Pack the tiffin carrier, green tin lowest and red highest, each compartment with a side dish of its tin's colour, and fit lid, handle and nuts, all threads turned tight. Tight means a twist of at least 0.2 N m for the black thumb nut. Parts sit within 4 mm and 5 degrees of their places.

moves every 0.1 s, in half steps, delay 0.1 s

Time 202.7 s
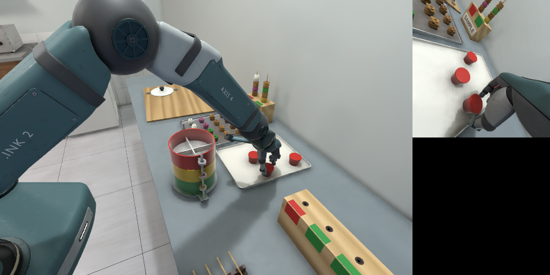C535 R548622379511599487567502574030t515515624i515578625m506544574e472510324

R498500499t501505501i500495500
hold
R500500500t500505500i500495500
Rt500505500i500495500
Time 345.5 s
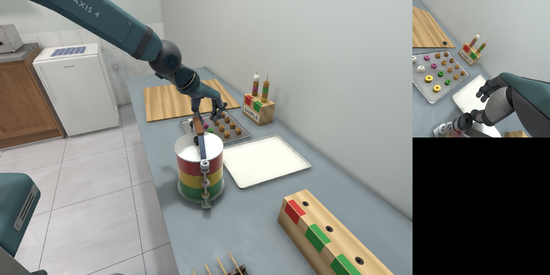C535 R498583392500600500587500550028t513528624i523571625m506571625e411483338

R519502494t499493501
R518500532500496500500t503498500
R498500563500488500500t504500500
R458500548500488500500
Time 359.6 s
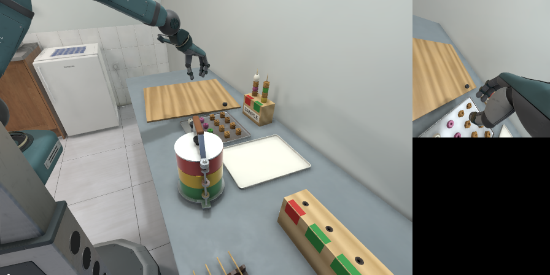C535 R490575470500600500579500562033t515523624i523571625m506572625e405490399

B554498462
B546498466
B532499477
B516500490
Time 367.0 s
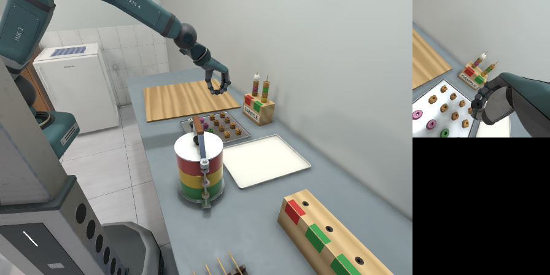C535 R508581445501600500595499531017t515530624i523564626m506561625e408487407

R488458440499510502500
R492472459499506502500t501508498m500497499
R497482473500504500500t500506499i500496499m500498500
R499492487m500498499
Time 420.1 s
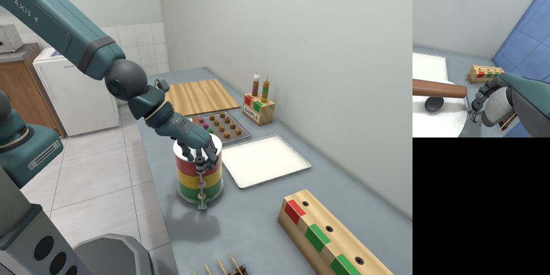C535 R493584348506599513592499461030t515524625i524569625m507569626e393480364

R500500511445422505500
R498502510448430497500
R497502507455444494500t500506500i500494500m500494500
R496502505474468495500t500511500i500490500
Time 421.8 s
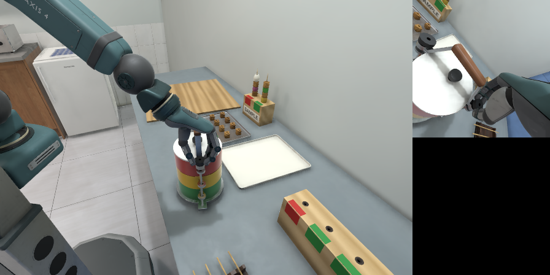C535 R493584349502598480600500509016t511532624i524562625m506563625e394480365

R498498493529542498500i497485494m499485493
R498498493529542496500
R497498492528542493500t514530487
R497498492526540493500
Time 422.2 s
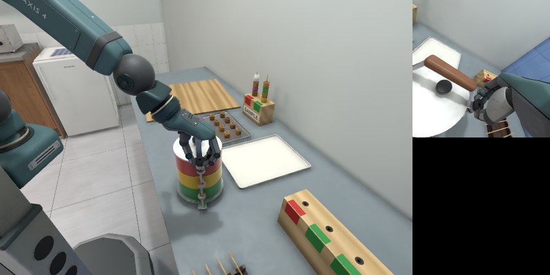C535 R493584349500600500598500480014t507533623i525561625m506563625e394480365

R496498494525538490500t517529487
R496498494525538490500
R497498492524534488500
R497500492519530488500
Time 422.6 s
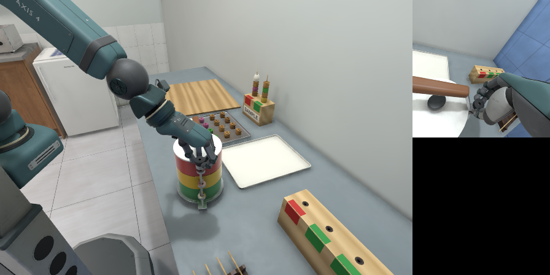C535 R493584349509598518589500454014t511534623i525561625m506564625e393480364

R497500492517524489500
R497500492514520490500t514529488i496484494m500483493
hold
Rt511522492i496487495m500487495
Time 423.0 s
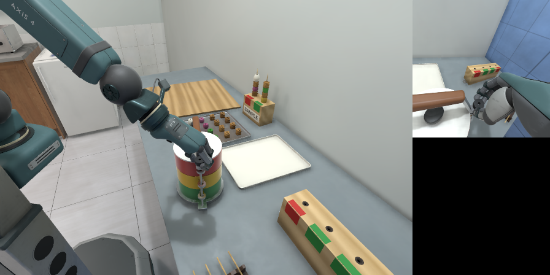C535 R493584348520594527580500440014t511534623i526562625m506564625e391479364

Rt503508498i498496499m499495499
Rt498500499i500501499m499501500
Rt499498499i500503499m499504500
Rt500496500i500504500m500505500
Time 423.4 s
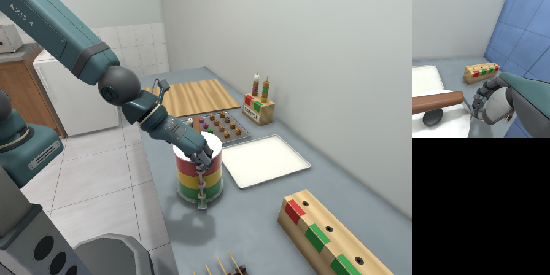C535 R493584348522594527579500438017t511532624i526563626m506564625e391479364

Rt502493500i499506500m500506500
Rt503493501i498505500m501502500
R499500502t503496501i498502500
Rt502499501
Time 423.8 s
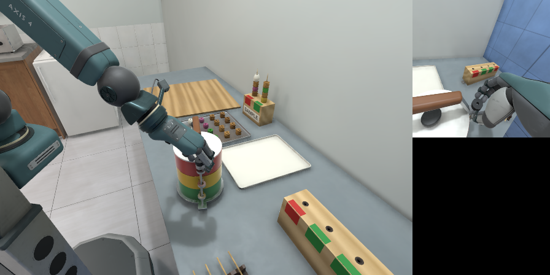C535 R493584348522594528579500438029t513525624i525569625m506570625e391479364

hold
Rt501501500
hold
hold
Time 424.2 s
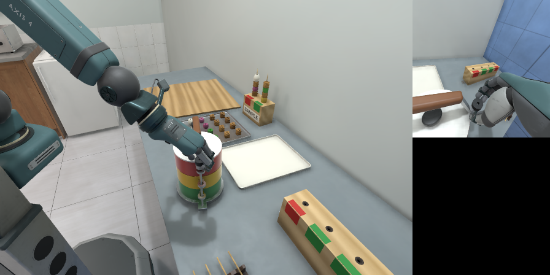C535 R493584348522594528579500438030t515524624i524569625m507569625e391479364

hold
hold
hold
hold
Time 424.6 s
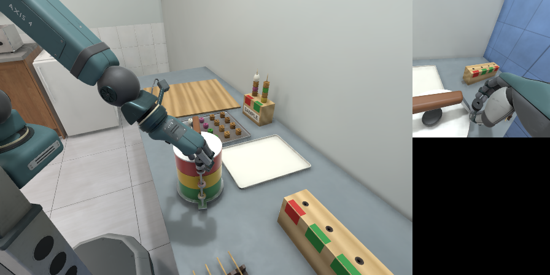C535 R493584348522594528579500438030t515524624i524569625m507569625e391479364

hold
hold
hold
hold
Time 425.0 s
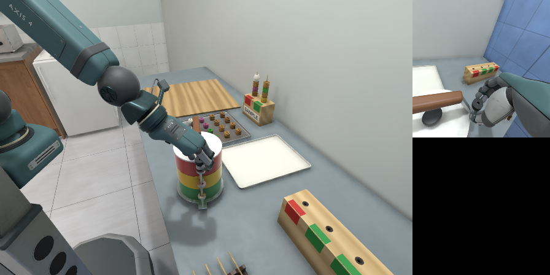C535 R493584348522594528579500438030t515524624i524569625m507569625e391479364

hold
hold
hold
hold
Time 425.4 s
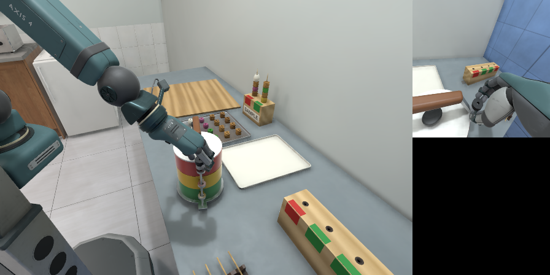C535 R493584348522594528579500438030t515524624i524569625m507569625e391479364

hold
hold
hold
hold
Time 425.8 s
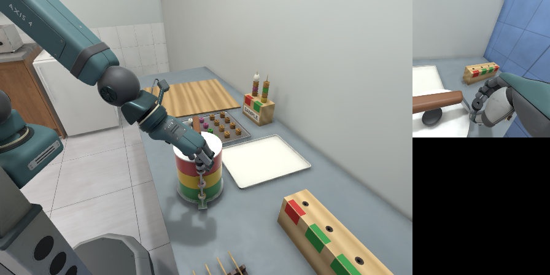C535 R493584348522594528579500438030t515524624i524569625m507569625e391479364

hold
R504498501486480510500
R505498504470458518500
R506498507455438522500
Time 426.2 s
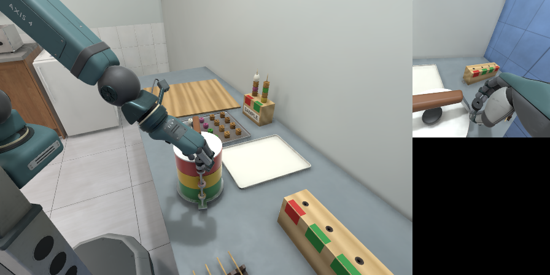C535 R493584348518595525581500442030t515524624i524569625m507569625e392479364

R505498508448426519500
R503498510444422513500
R500500511445422505500
R498502512448430497500
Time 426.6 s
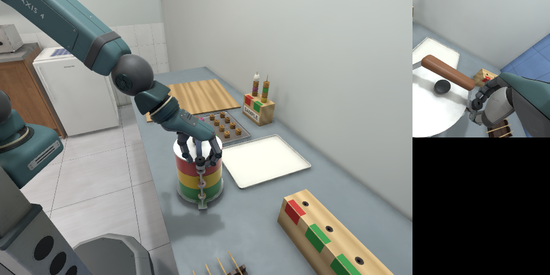C535 R493584348500600494599499488030t515524624i524569625m507569625e394480365

R496502509455444494500t500506500i500494500m500495500
R498502506474468496500t500503500i500498500m500499500
R499500502490488498500t501512497i499494498m500495498
Rt502521493i498489497m499491497
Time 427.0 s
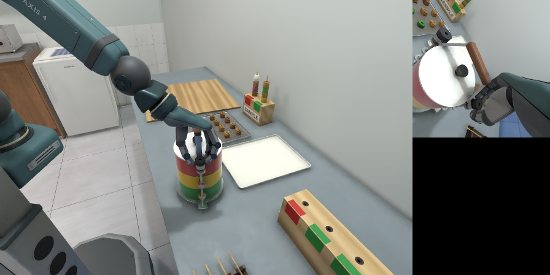C535 R493584349510593466596500528024t515528624i524567626m507567625e392479366

Rt503528489i498485495m499487495
hold
Rt503526489i498483494m500488495
Rt503527489i498483495m500487495
R500500500502502501500
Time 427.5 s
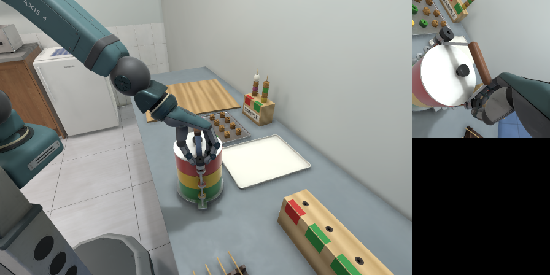C535 R493584348511593465596500529016t515533623i524565625m506564624e392479366

R500498500509510504500
R501498498518522504500
R501498496526532505500
R502498494528538504500
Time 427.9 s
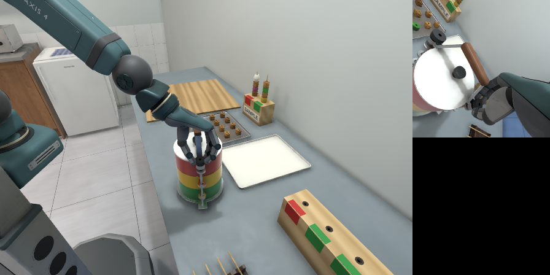C535 R493584349506596472598500519016t513532623i525564625m506564624e393480366

R502498494529540502500t507528488i497485495
R500498494530540501500
R500498494529540498500
R498498493527540495500
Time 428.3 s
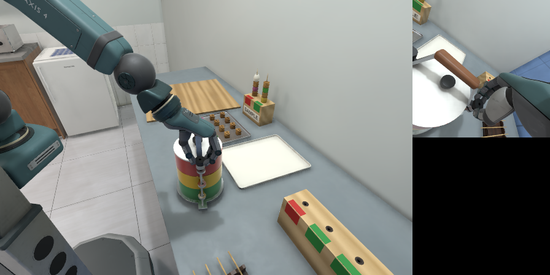C535 R493584348499600493600500490015t510533623i525562625m507564624e394480365

R498498493528540493500t512528488
R497500492526540493500
R496500494525538490500
R496500494525536490500t515527489
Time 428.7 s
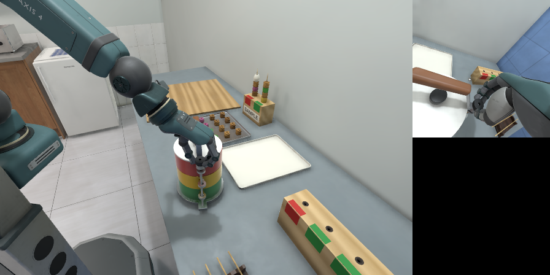C535 R493584348505599512593500463014t509533623i525562625m507564624e393480364

R496500494523534490500
R496502494521530489500t516527488i496486494
R495502496517524489500
R497500497512518490500
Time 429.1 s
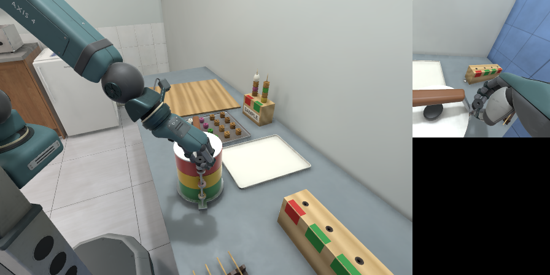C535 R493584348517595525582500443015t510533623i524563625m507564624e392479364

R499500497508510495500
Rt511521492i498488495m499490496
Rt504507498i499496499m500496499
Rt500499500i500501500m500501500
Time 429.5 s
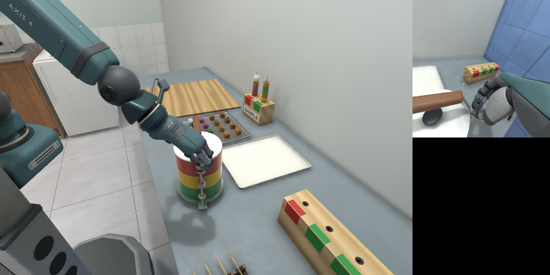C535 R493584348521594528579500438016t511533623i524564625m507564624e391479364

Rt500497500i500503500m500503500
Rt501496500i500505500m500505500
Rt501497500
Ri500502500m500501500
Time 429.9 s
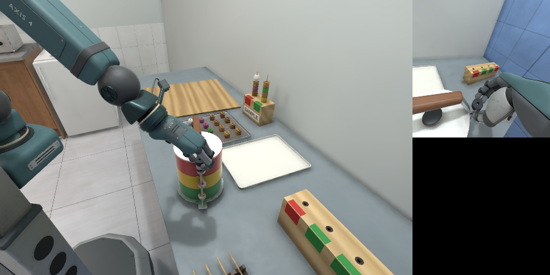C535 R493584348522594528579500438024t511529623i524568625m507568624e391479364

R500500500500500500500t501497501m500499501
Rt503497501
Rt503497501m500500501
hold
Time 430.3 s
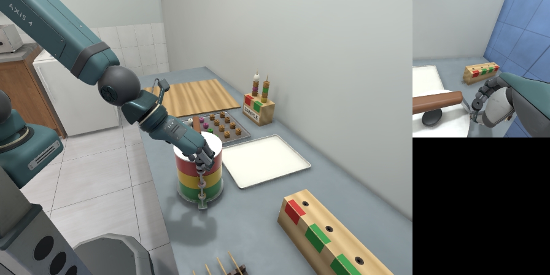C535 R493584348522594528579500438027t513526624i524569625m507568625e391479364

Rt501499500
Rt501499500
hold
hold
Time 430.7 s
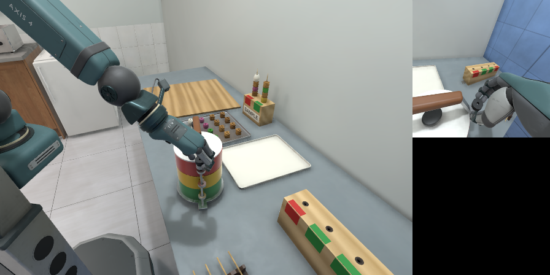C535 R493584348522594528579500438029t514525624i524569625m507568625e391479364

hold
hold
hold
Rm500501500
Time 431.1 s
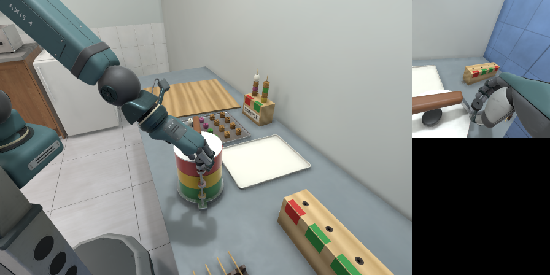C535 R493584348522594528579500438029t515524624i524569625m507568625e391479364

hold
R502500501492490505500
R503498503478470513500
R506498507463448520500
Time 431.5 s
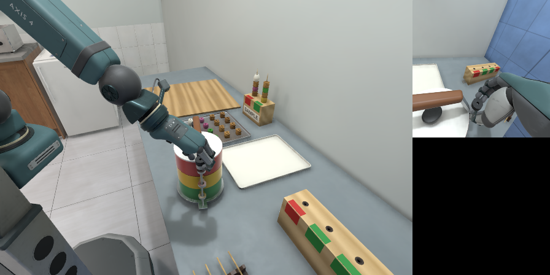C535 R493584348518595525582500442030t515524624i524569625m507569625e391479364

R505498508452432520500
R503500510447424516500
R500500511443420509500
R498500510445426503500
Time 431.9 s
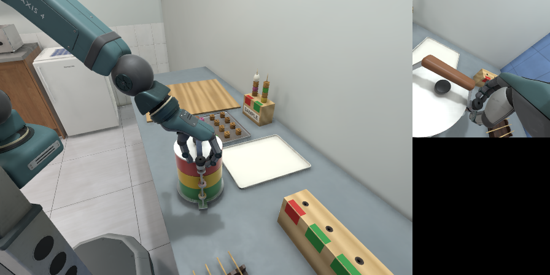C535 R493584348500600494599499488030t515524624i524569625m507569625e394480365

R496502509450436496500
R497502507463456495500t500510500i500490500m500490500
R499502504482478496500t501507499i499497499m499497499
Rt500503500i500499500m500497500
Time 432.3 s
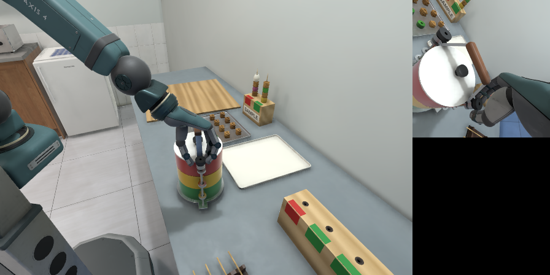C535 R493584349510593465596500528022t515529624i524566626m507566626e392479366

Rt500501499i499496499m500497499
Rt501513496i499489498m500491497
Rt503525491i498484495m499486494
Rt504530488i498483494m499484493
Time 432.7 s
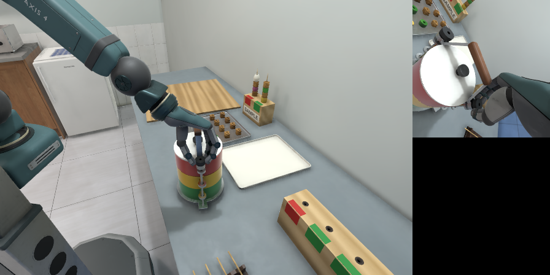C535 R493584349511593465596500529018t515531623i524564625m507564625e392479366

hold
Rm499486494
hold
R498500499506506502500
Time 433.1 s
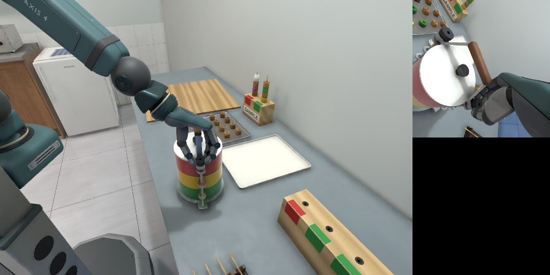C535 R493584349511593465596500529016t515532624i525563625m506563625e392479366

R501498498513516505500
R501498496521526506500
R502498494528534504500
R500498494531540503500
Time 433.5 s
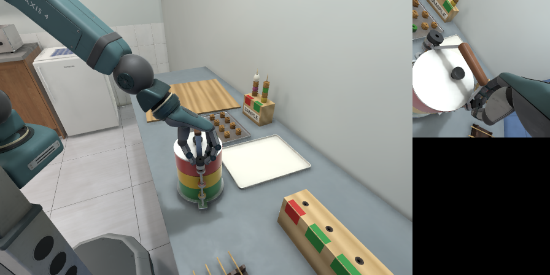C535 R493584349504597475599500516016t514532624i525562625m506564625e393480366

R500498494530540501500
R499498491529540498500
R499500491529540498500
R499500491527542495500
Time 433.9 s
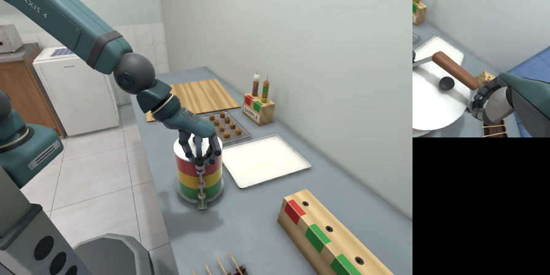C535 R493584349500600495599500487015t513532623i525561625m506564625e394480365

R497500490528540493500
R497500492527538491500t508528488
R497500492525538490500
R497500492524534488500
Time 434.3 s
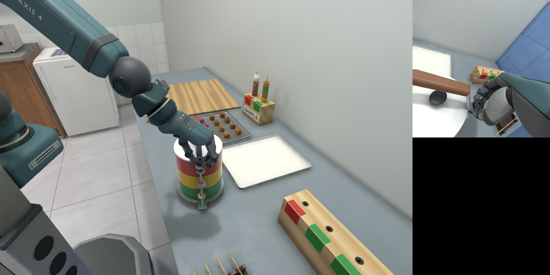C535 R493584349506599514592500460014t510533623i526560625m506564625e393480364

R497500492522532487500t512527489m499485494
R497500492519528488500
R497500492514522490500
R498500493509514493500t514527488i495486494
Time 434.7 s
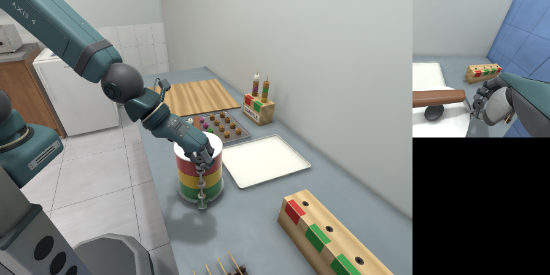C535 R493584349518595526581500442014t510533623i526561625m505564625e392479364

hold
Rt507514495i497493497m501492497
Rt499500500i501500500m501500500
Rt499498500i501502500m500502500
